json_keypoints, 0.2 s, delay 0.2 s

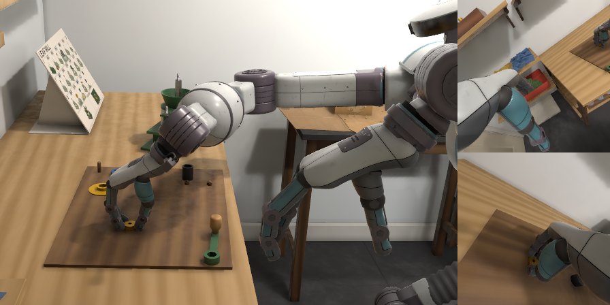R 862 83 29, 0 0 -100, 96 -26 0, 18, tips 22 38 153, 34 76 155, 8 76 154. L 546 602 290, 0 0 -100, -100 0 0, 119, tips 21 13 152, 30 -130 154, 6 -130 154. Base. Camera 714 1248 665, -5 -93 -37, -100 4 5
{"right": {"points": [862.9, 83.3, 148.5, 844.2, 88.2, 28.6, 880.7, 78.2, 28.4], "thumb": [21.7, 37.9, 153.1], "index": [33.6, 75.8, 154.9], "middle": [8.5, 76.4, 154.4]}, "left": {"points": [545.8, 601.9, 409.5, 476.3, 601.9, 289.5, 615.3, 601.9, 289.6], "thumb": [21.4, 13.5, 151.9], "index": [29.9, -129.6, 153.6], "middle": [5.7, -130.1, 154.5]}, "base": [0.0, 0.0, 0.000]}

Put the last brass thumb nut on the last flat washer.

{"right": {"points": [862.8, 82.2, 168.4, 851.4, 84.9, 48.5, 873.7, 78.9, 48.4], "thumb": [22.5, 49.3, 149.5], "index": [32.8, 70.6, 152.8], "middle": [8.7, 71.8, 152.5]}, "left": {"points": [546.1, 602.0, 409.5, 476.7, 602.1, 289.4, 615.7, 602.1, 289.5]}}
